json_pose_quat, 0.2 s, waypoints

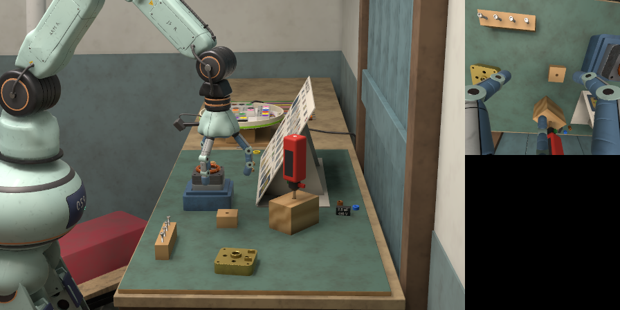R 471 -138 167, 0 1 -100, 42 91 1, 109, tips 0 -64 147, 53 31 147, -54 31 147. Base. Camera 614 -1718 693, -7 95 -29, 100 6 -2
{"arm": {"position": [0.471, -0.138, 0.167], "rotation": [0.000, -0.218, -0.976, -0.005], "gripper": 0.109, "thumb": [0.000, -0.064, 0.147], "index": [0.053, 0.031, 0.147], "middle": [-0.054, 0.031, 0.147]}, "base": [0.000, 0.000, 0.000]}

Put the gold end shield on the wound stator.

{"arm": {"position": [0.484, -0.187, 0.145], "rotation": [-0.001, -0.179, -0.984, -0.001], "gripper": 0.114, "thumb": [0.000, -0.065, 0.146], "index": [0.056, 0.032, 0.147], "middle": [-0.056, 0.033, 0.147]}}
